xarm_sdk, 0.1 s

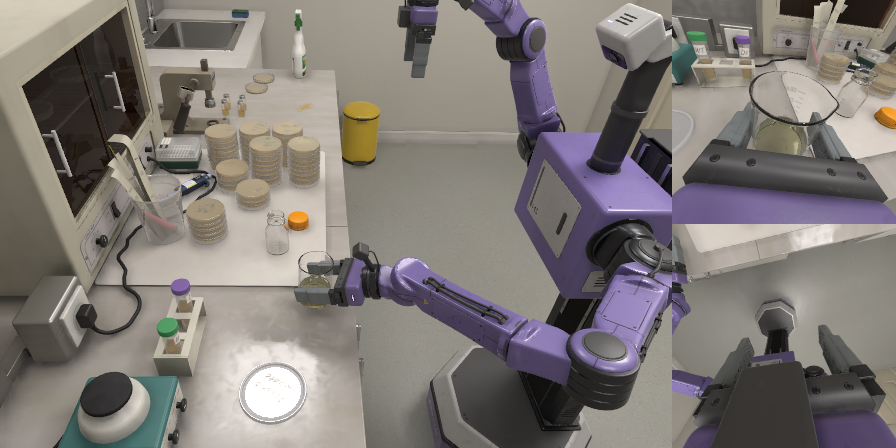R 460 -167 1309, 0 0 -100, 0 -100 0, 94. L 691 176 976, 93 -25 -25, -27 -96 -6, 74. Camera 677 847 1655, -5 -78 -62, -100 3 3
right.set_servo_cartesian([459.6, -166.8, 1309.1, 180.0, 0.0, 0.0])
right.set_gripper_position(850)
left.set_servo_cartesian([691.2, 176.1, 975.7, -165.9, -75.0, -29.6])
left.set_gripper_position(668)

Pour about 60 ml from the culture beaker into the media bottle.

right.set_servo_cartesian([459.5, -167.6, 1309.1, 180.0, 0.0, 0.0])
left.set_servo_cartesian([710.6, 158.5, 1007.2, -134.4, -71.8, -55.8])
left.set_gripper_position(580)
